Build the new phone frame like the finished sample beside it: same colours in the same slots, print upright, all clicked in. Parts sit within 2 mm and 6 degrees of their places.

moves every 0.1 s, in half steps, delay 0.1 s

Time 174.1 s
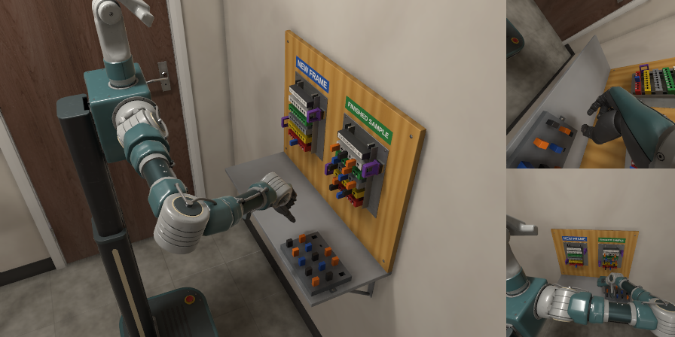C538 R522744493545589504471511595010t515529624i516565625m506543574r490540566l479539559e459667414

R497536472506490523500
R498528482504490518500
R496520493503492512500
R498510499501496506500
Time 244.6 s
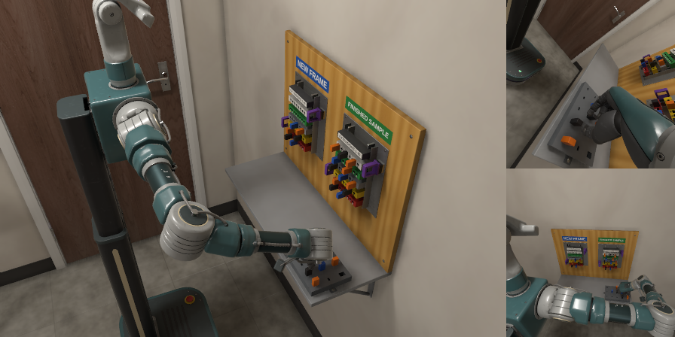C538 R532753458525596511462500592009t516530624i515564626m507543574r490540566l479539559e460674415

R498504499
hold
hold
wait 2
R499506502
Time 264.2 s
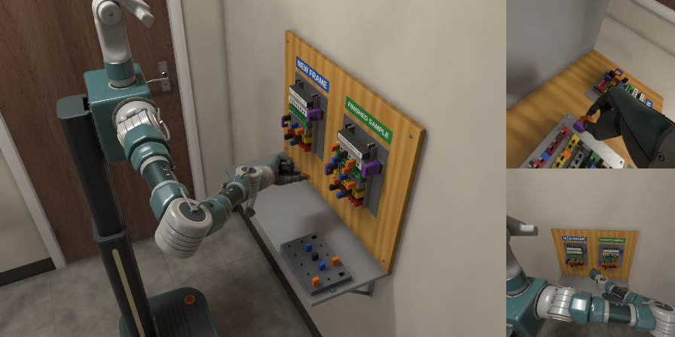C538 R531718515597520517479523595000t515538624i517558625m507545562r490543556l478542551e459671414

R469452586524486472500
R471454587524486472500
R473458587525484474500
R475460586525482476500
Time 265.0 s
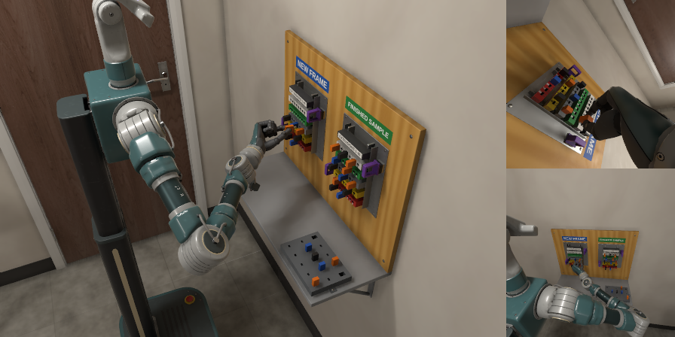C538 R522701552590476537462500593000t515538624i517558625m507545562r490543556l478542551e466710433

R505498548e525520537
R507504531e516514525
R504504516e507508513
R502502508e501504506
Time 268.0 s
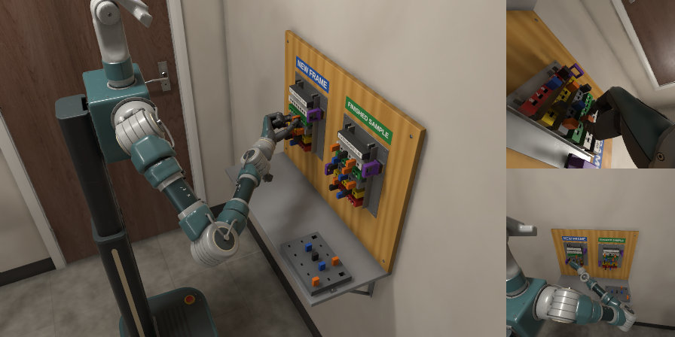C538 R529701562587475542457499590000t515538624i517558625m507545562r490543556l478542551e470716443

R499498502
R494500499
R494500499
R494498499
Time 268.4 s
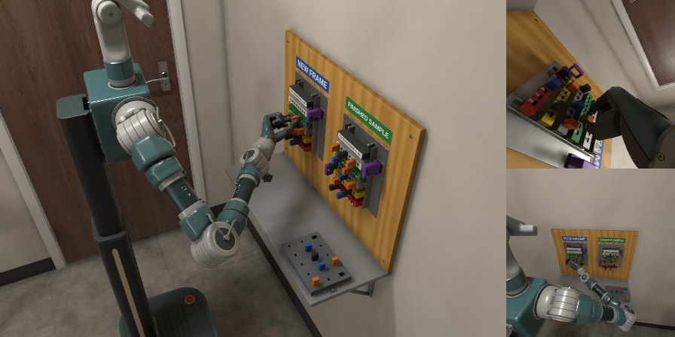C538 R529701562587474542457499590000t515538624i517558625m507545562r490543556l478542551e470716443

hold
hold
Rt503511496i502488495
R497500503t501504499i500496499
Rt500499500i500501500
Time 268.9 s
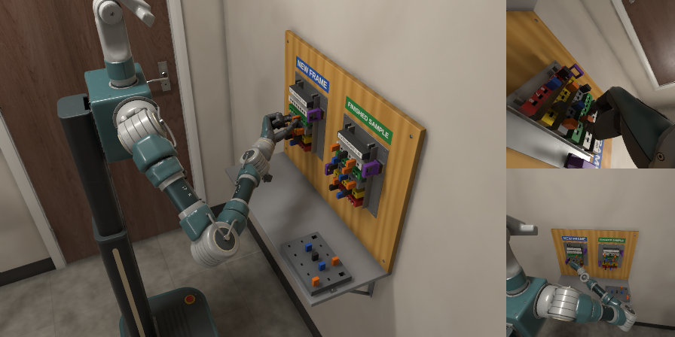C538 R529701561587474542457499590000t515538624i517558625m507545562r490543556l478542551e470716442

R494500501t500499500i500501500
R483498496t500498500i500502500
R471498489t500498500i500502500
R471502474495504503500t500496500i499504500
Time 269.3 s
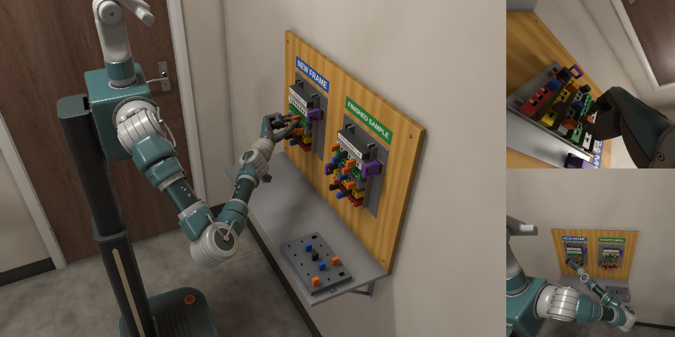C538 R528701561587475542457499590002t515535624i516561625m507545562r490543556l478542551e469716442

R478508460485508508500t500495500i499503500m500500502r500499502l500499501
R490512449479510515500i499501500m500499507r500497503l500499504
R499518445474514521500m500499505r500498507l500499503
R507522437473516525500i499500500m500499507r500500505l501499505
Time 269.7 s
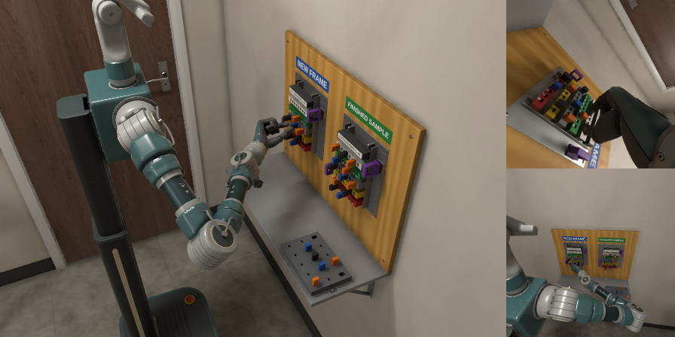C538 R524703553590484539461505592008t515531624i516564625m507545565r490542558l478541552e470703432

R512526429475516526500t500499500m499500505r500500503
R514530421478516528500m499500505r500500502l500500503
R517532416478516530500r500500502l500500502
R518536413481516531500m500500502r500500502
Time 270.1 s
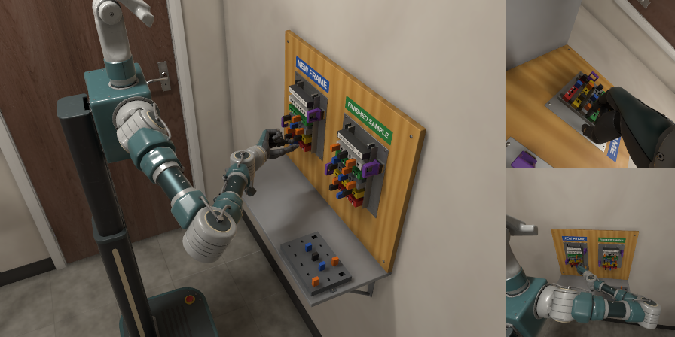C538 R527710537595507529470515594009t515530624i515564625m506544572r490541563l478540557e469685423

R520538413483514533500r500500502
R520540413486514534500l501500501
R519540415488512536500r500499501
R513538425489510533500
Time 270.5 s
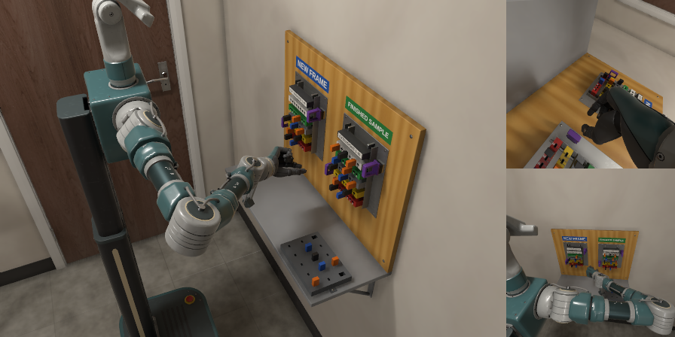C538 R531719517593533517475521595009t515529624i515564626m506544574r490541565l478540559e462671416

R511534436493508530500l500499501
R509534442494506528500
R507534445494506528500
R504534450495504530500
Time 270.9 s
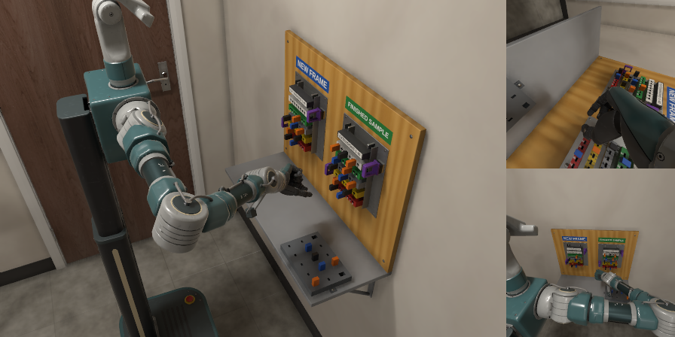C538 R535729500583556508476521595009t515529624i515564626m506544574r490540566l479539560e457665413

R503536452497502532500
R502538450498502535500
R501542452499500539500
R499542461500498541500
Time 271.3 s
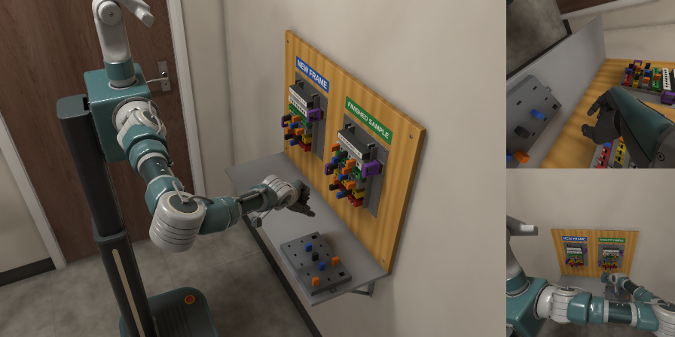C538 R536737490569572505474518595009t515529624i515564626m506544574r490540566l478539560e457665413

R498542467499496539500
R498540474501494539500
R498538482503494536500
R499532488501494531500
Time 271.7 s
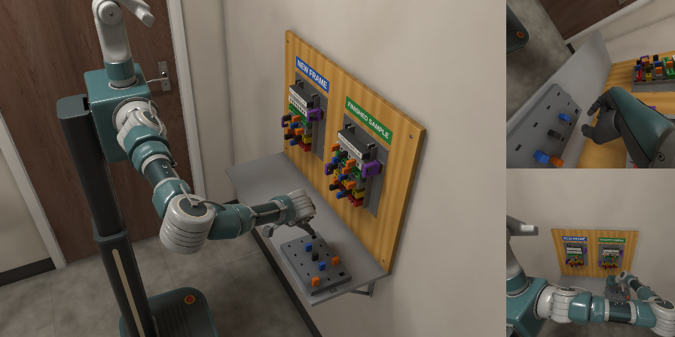C538 R535746482545589508467509594009t515529624i515564626m506544574r490540566l478539560e462669415

R499526494500494525500
R500516498500496516500
R498510500500496510500
R498506499499498506500
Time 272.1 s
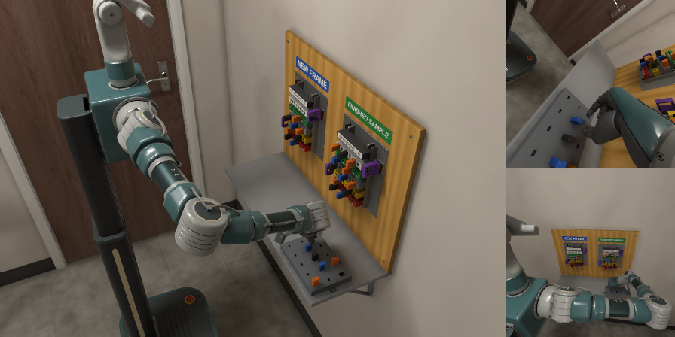C538 R535753481528596510462501593009t515529624i515564626m506544574r490540566l478539560e467675419

hold
hold
R499500502500500500500
hold
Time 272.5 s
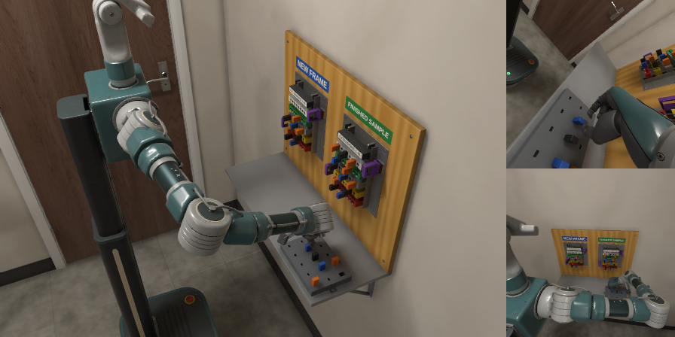C538 R535754480525596510461500592009t515529624i515564626m506544574r490540566l478539560e469676420

hold
R496498501
hold
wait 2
R498506500
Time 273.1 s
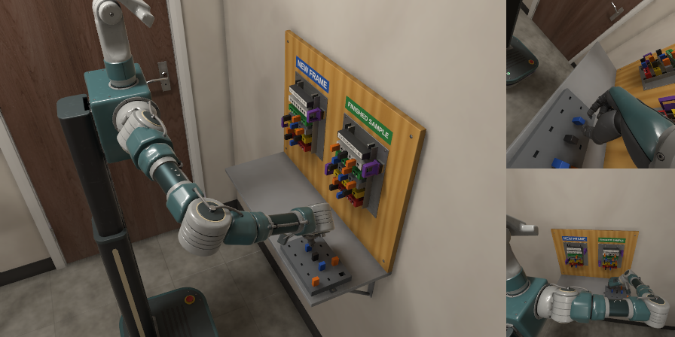C538 R535754480524596511461500592009t515529624i515564626m506544574r490540566l478539560e469676420

R496514501
R497522503
R497522503e512504507
R499520502e508506506
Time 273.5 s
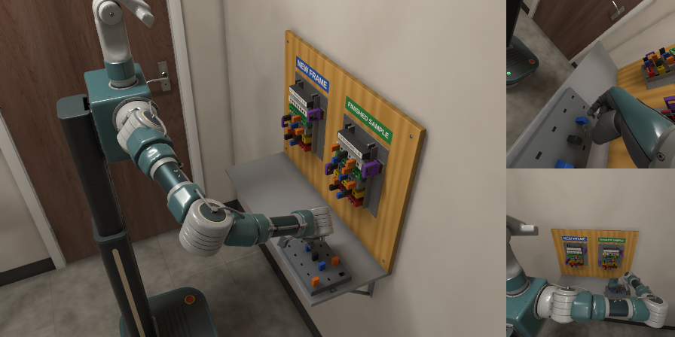C538 R535758480524596511461500592009t515529624i515564626m506544574r490540566l478539560e469678421

R499514502e505508505
R496510501500498500500
hold
hold
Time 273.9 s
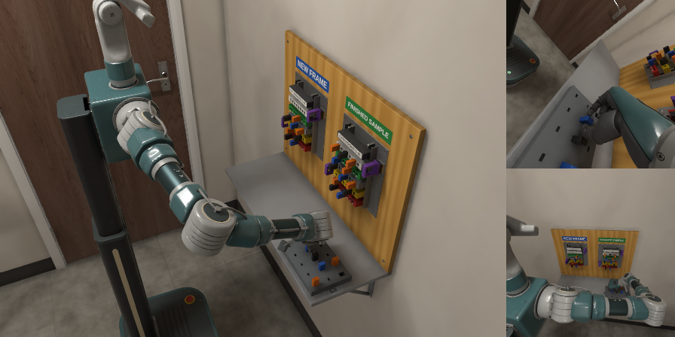C538 R535760481524596511461499592009t515529624i515564626m506544574r490540566l478539560e470678422

Rt500502500i500497500
Rt500505500i501495500
Ri501494500
Rt500504500i501494500
Rt500504500i500495500
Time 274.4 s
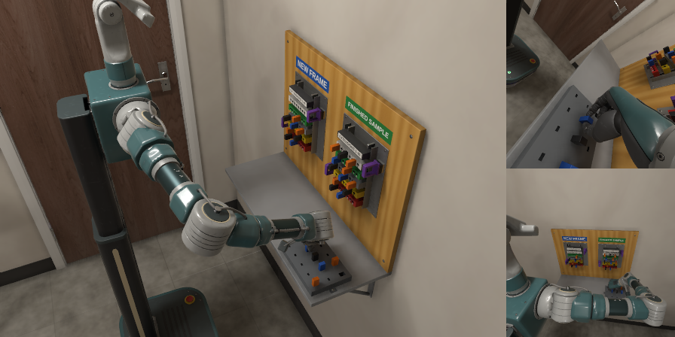C538 R535760481524596511461499592003t515534624i516559626m506544574r490540566l478539560e470679422

Rt500502500i500497500
Rt501506498i501493497m500500499l500500499
Rt501512496i502487495m500500497r500500497l501500497
Rt502517494i503483493
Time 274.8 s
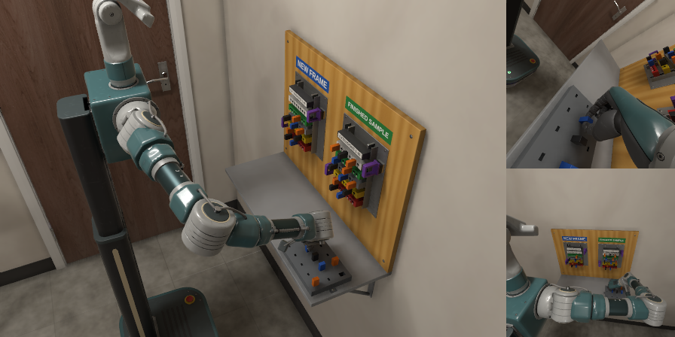C538 R535760481524596511461500592001t515535624i516557626m506544574r490540566l478539559e470678422

Rm500500497r500500497l501501497
Rt502517494m500500497r500500497l501501497
Rm500500497
Rm500500497r500500497l500500498
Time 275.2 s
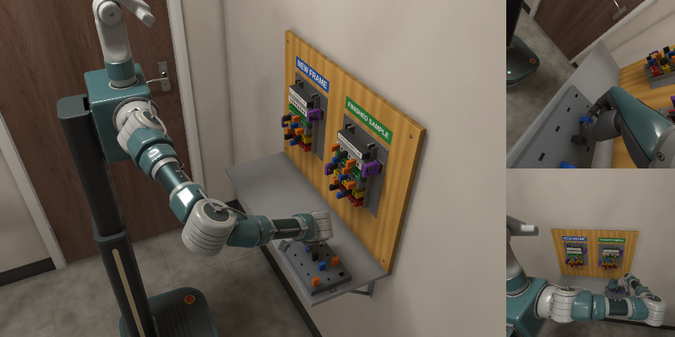C538 R535760481524596511461499592000t515536624i516556625m506544570r490540562l479540555e470679422

R496496501m500500497r500501497l500500498
R496488501
R496476501m500500497r500501498l500501498
R494470501495504495500
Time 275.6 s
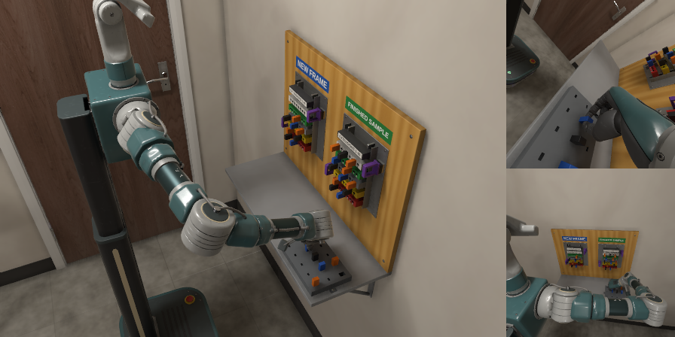C538 R535759480524596511461500592000t515536624i516556625m506544567r490541559l479540553e470678421

R493472504491506488500
R493476512489508480500m500501498r500501498l500501499
R495482522487508472500
R499488537490504465500
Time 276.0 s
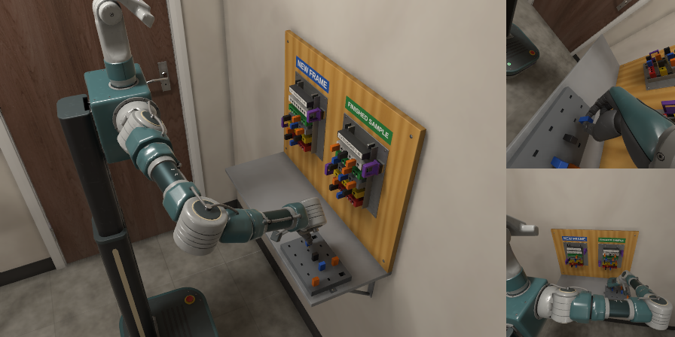C538 R534754481535594503466510593000t515536624i516556625m506545564r490541557l478541552e467674419

R498490552493500463500m500500499r499502499
R493488565497496464500
R487484575501494463500
R480478581506492464500
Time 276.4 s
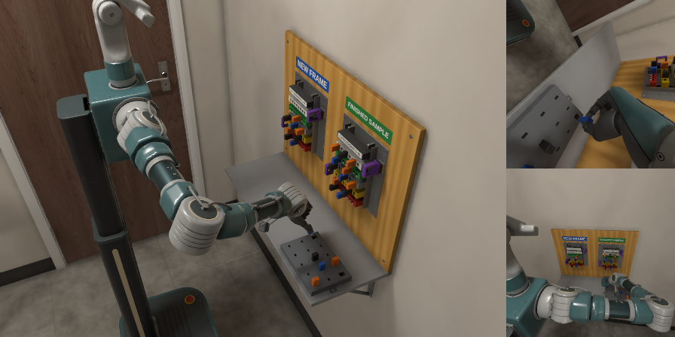C538 R535751493558581500470522593000t515536624i516556625m506545563r490543556l478542551e465673418

R477470584508490463500
R473464587510490465500
R469458587512490464500
R467454586514490466500
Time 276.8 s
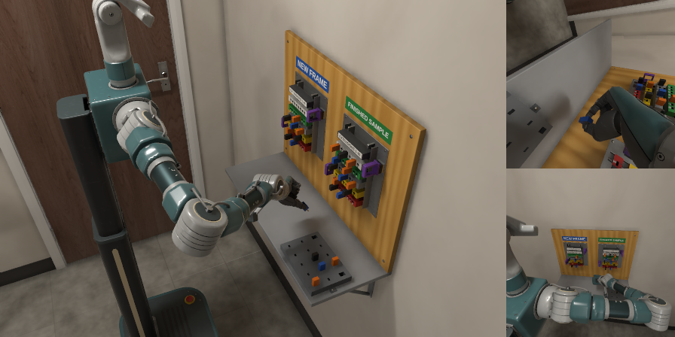C538 R531744511577563509470524592000t515536624i516556625m506545563r490543556l478542551e466675419

R467450584516490465500
R466450582517490467500
R467448578519490467500
R469446575519490467500
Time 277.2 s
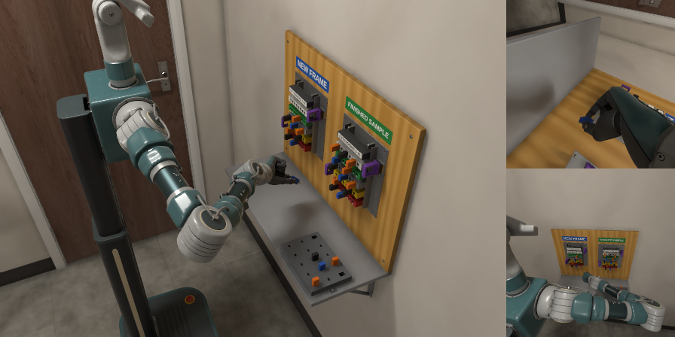C538 R525733529588542521468521592000t515536624i516556625m506545563r490543556l478542551e468683421

R468448573519490467500
R470448571521490468500e500560527
R473450568522492470500
R476452563522492470500
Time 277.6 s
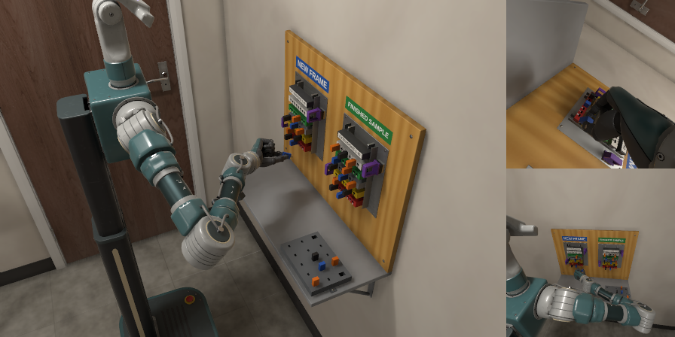C538 R519721544593517532466515593000t515536624i516556625m506545563r490543556l478542551e468696427

R478456561524492470500
R480458556524492470500
R484462553524494470500
R490464552522494472500
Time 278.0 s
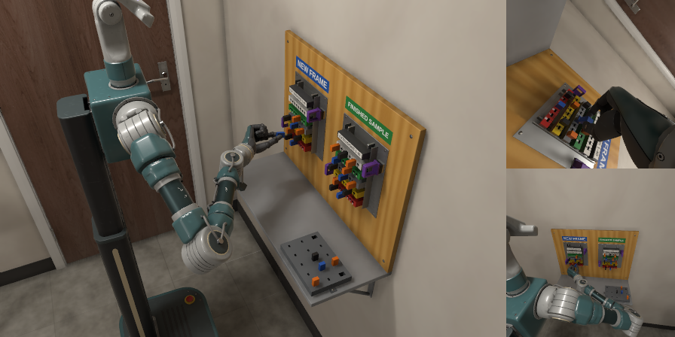C538 R515710557592491537463506593000t515536624i516556625m506545563r490543556l478542551e466712435

R494466551519494477500
R502466551513496485500
R510468551
R516478539
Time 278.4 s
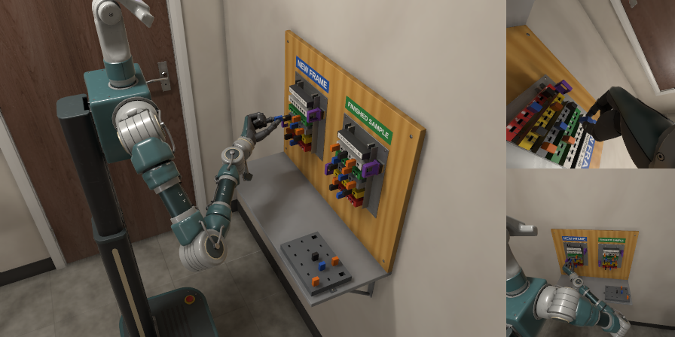C538 R515702569589473538461501592000t515536624i516556625m506545563r490543556l478542551e464726450

R518492524
R513500511
R506500507
hold
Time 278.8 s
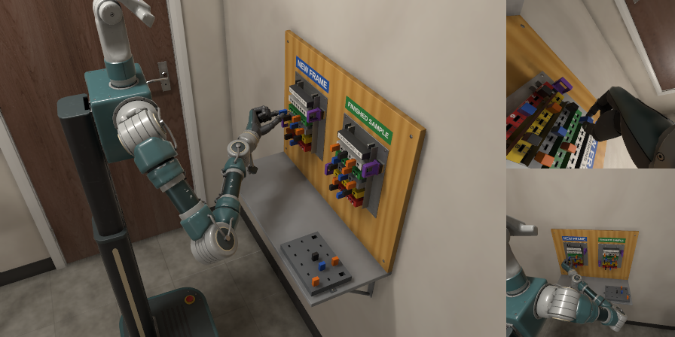C538 R518701572589473538461501592000t515536624i516556625m506545563r490543556l478542551e468726453

R499500502
hold
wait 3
R501500504
R503502505502500500500
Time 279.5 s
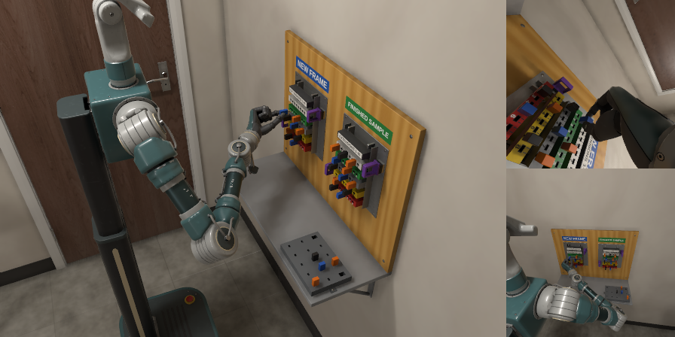C538 R519701572589473538461501592000t515536624i516556625m506545563r490543556l478542551e468726453

R506500507
R503500505502500500500
R503498505
R503500505
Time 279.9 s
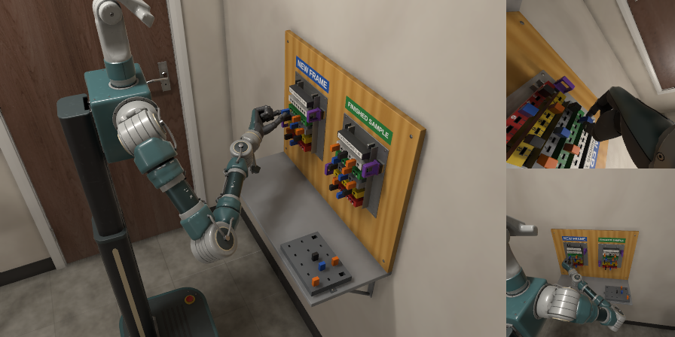C538 R520702573589473538461499592000t515536624i516556625m506545563r490543556l478542551e468727454

R505498505
R505500505
hold
hold
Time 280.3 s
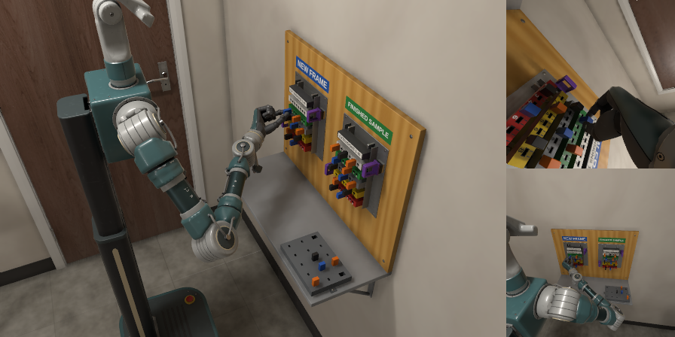C538 R522702574589473537461499592000t515536624i516556625m506545563r490543556l478542551e468727455

hold
R501498504
R505498505
R508498506
R508498506
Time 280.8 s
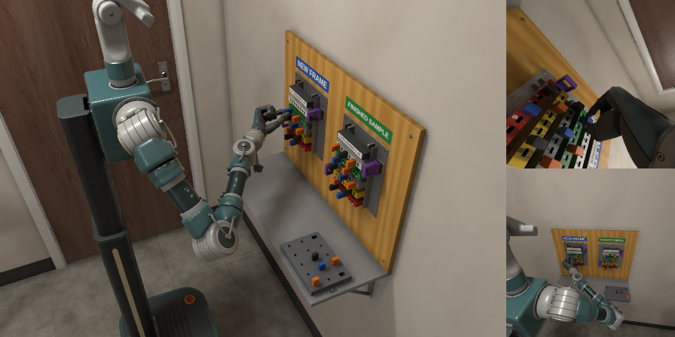C538 R523702574589473537461499592000t515536624i516556625m506545563r490543556l478542551e469727456

R512498507
R514498507
R514498507
hold
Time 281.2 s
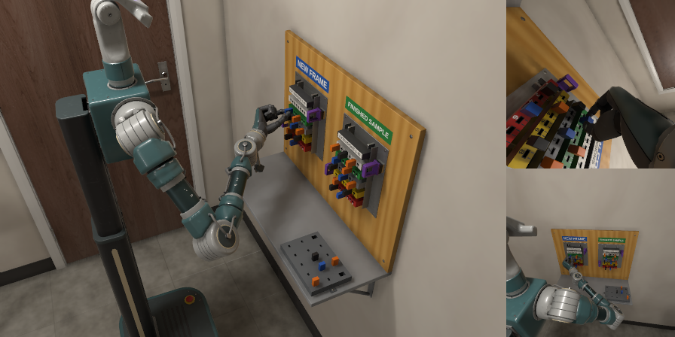C538 R524702575588473538461499592000t515536624i516556625m506545563r490543556l478542551e469727457

R505498503
R500498500
R498500500
R494500499
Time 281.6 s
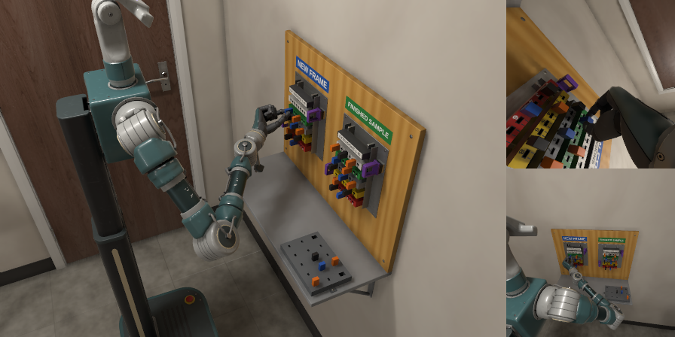C538 R523702575589473538461499592000t515536624i516556625m506545563r490543556l478542551e469727457

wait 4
R494500499
hold
hold
Rt502513496i502488496
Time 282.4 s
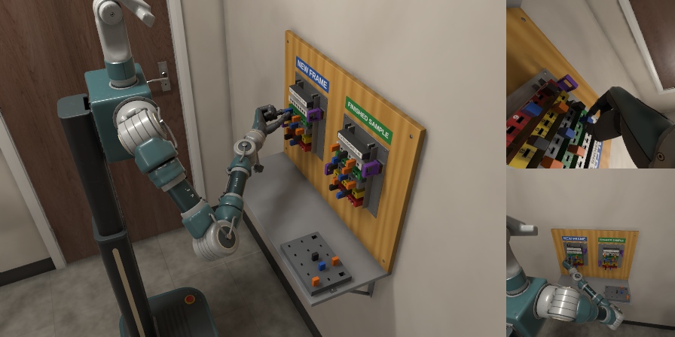C538 R523702574589473538461499592000t515536624i516557626m506545563r490543556l478542551e469727456

Rt501504499i501496499
R496500501t500499500i500501500
R494500499t500499500
R483500496t500498500i500501500
R472502488t500498500i500502500
R471508472497502505500t500495500i499506500m500500502r500499501l500499501
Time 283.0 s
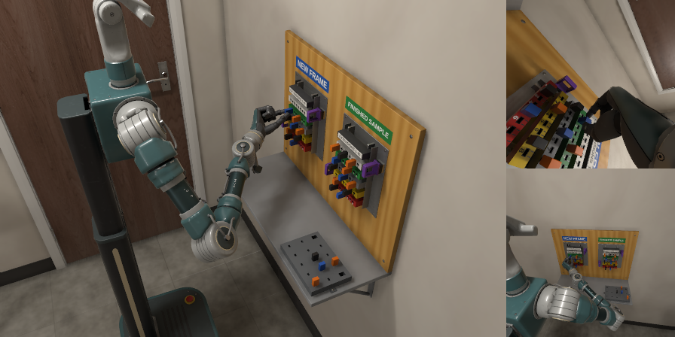C538 R521702573589473538461499592003t515533624i516558626m506545563r490543556l478542551e468728455

R480516460495506512500t500497500m500501504r500499502l500499504
R492520457489512521500t500498500m500500505r500498506l500499503
R501524461486516526500m500498507r500499504l501499505
R506528457482518529500r500499507l501499504
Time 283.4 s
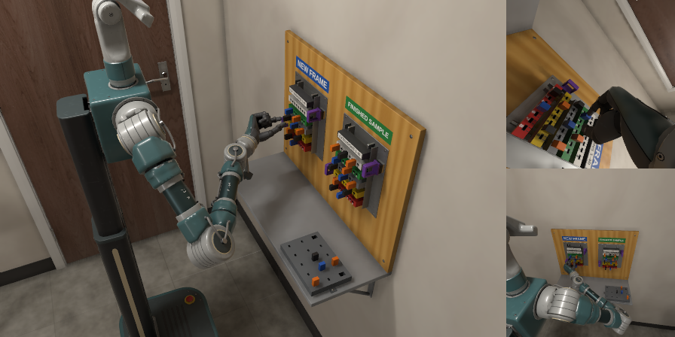C538 R518706565593485533466501594010t515530624i515564626m507545567r490541560l478540554e466723447

R507532453483518531500m500500503r500499505l501499504
R512534446483518533500m500500502
R514538439483518533500m500500502
R519540434485516532500r500500501l500500501e506438455
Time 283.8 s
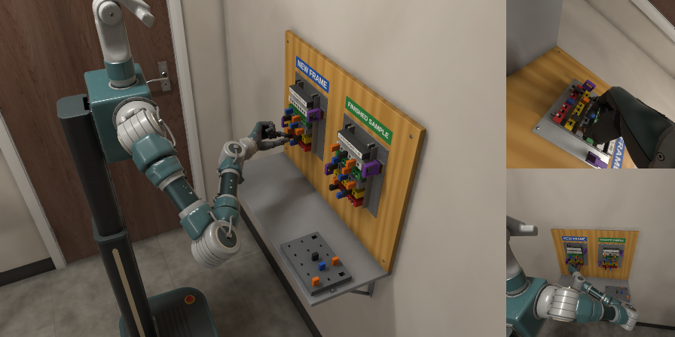C538 R521714553597510521478506597009t515530624i515565626m507544572r490540565l479539559e471713440

R524542428485516532500m500500502
R527544422485516532500
R527546415486514534500
R528546411488514534500
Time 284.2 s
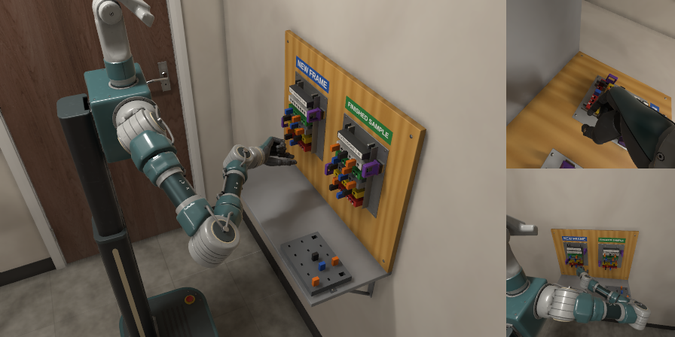C538 R527725537593535508487513598009t515530624i515565626m507543574r490540566l478539560e471700431

R529544407488514534500
R529540405489512533500
R528538403489510533500
R526536401491508533500
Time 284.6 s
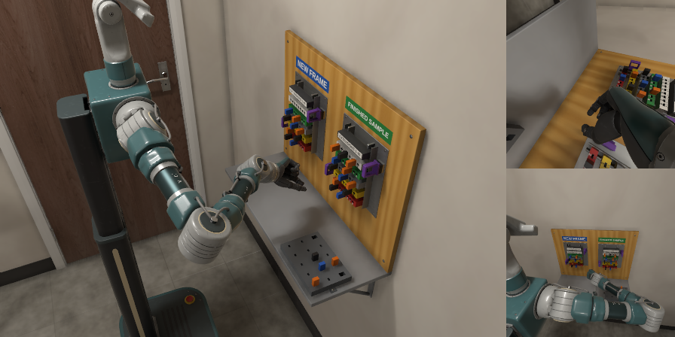C538 R534736513580560495492519598009t515530624i515565626m507543574r490540566l478539560e467682420

R523532398493506532500
R520524394495506532500
R518518393495504532500
R512514396497502532500
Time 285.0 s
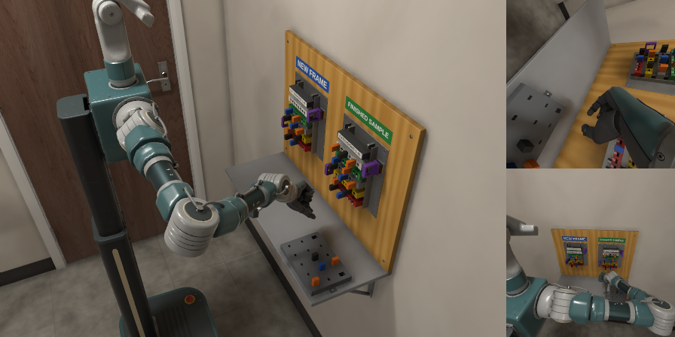C538 R538742493566574489492521597009t515530624i515565626m507543574r490540566l478539560e463673416

R509512399499500531500
R502506397504496532500
R497504392506490534500
R492506397510484533500
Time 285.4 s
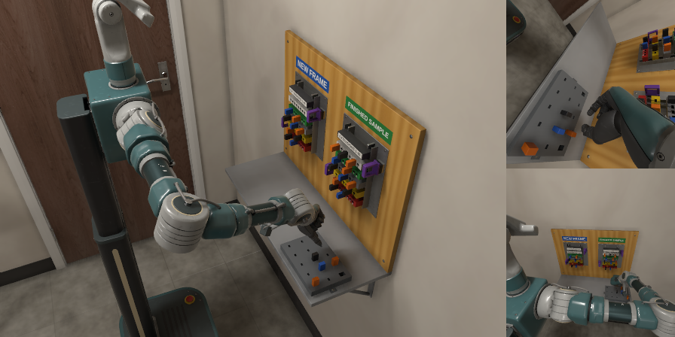C538 R539745470547588491486518597009t515530624i515565626m507543574r490540566l478539560e458666414

R488512408511480530500
R487520429512478524500
R488528451512480518500
R491530471509484512500
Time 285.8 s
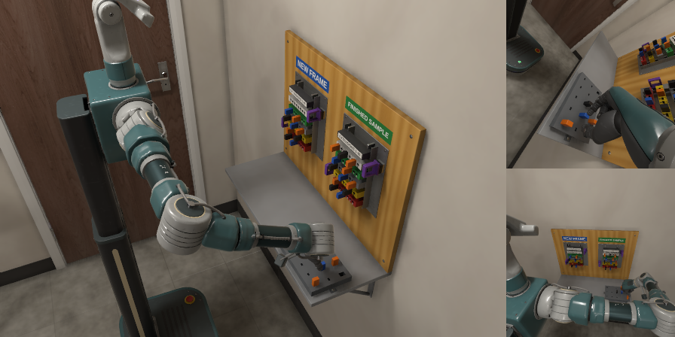C538 R537749452530595504469506595009t515530624i515565626m507543574r490540566l478539560e459668414

R494524485506488507500
R494516493503492503500
R495510497500496502500
R496506499
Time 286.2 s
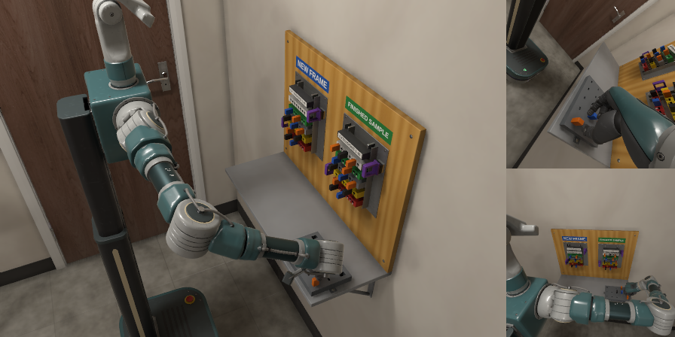C538 R536753449525596511461499592009t515530624i515565626m507543574r490540566l478539560e463673417

hold
hold
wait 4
R500496502
hold
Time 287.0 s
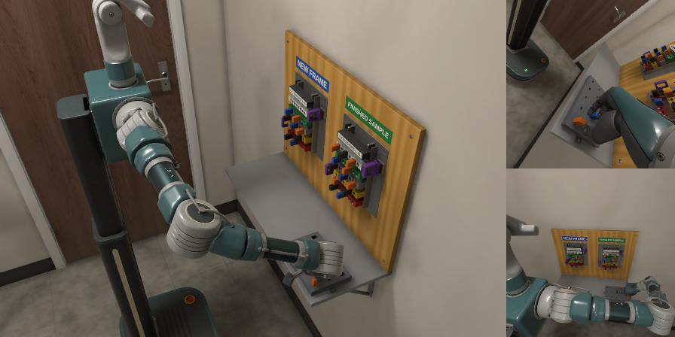C538 R536754449524596510461500592009t515530624i515565626m507543574r490540566l478539560e463674417

hold
hold
R499506502500498500500
R499514502
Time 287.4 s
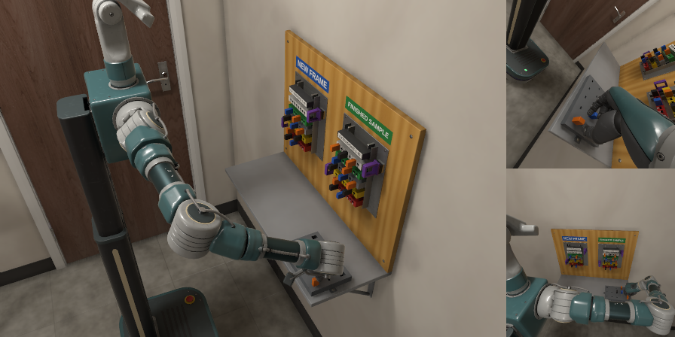C538 R537754449524596511461500592009t515530624i515565626m507543574r490540566l478539560e464675417

R500520502
R500522500501500498500
R497520503
R497516503
